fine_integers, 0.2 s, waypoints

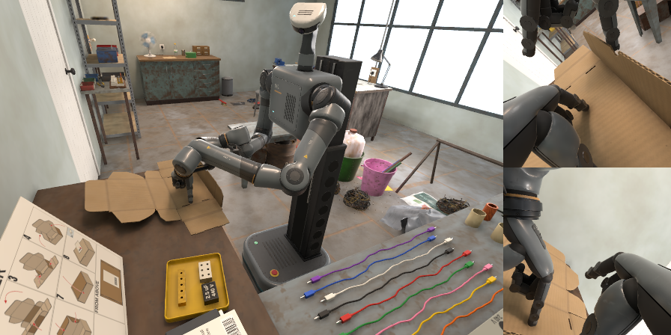R 500 -56 102, 55 -14 -82, 79 -21 57, 71, tips 16 -13 122, 29 105 124, 6 44 75, -13 40 67. L 558 31 14, 1 -1 -100, -10 100 -1, 70, tips 17 12 122, 29 -105 124, 6 -44 75, -13 -40 67. Base. Camera 687 891 614, -38 -78 -49, -91 41 4
50034,-5591,10220,20676,16021,5038,7125,1617,-1329,12161,2895,10494,12387,560,4398,7510,-1309,4014,6700,55764,3113,1424,-1520,31253,-121,7031,1706,1250,12202,2893,-10474,12393,560,-4389,7511,-1311,-4032,6676,0,0,0

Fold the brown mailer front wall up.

53151,-5575,9312,20707,15923,5005,5349,1815,-577,12337,2904,10501,12404,560,4380,7565,-1303,4014,6691,55686,3257,248,-1484,31346,-57,7191,1774,1238,12180,2893,-10774,12293,560,-4356,7585,-1303,-4033,6666,-1,0,0
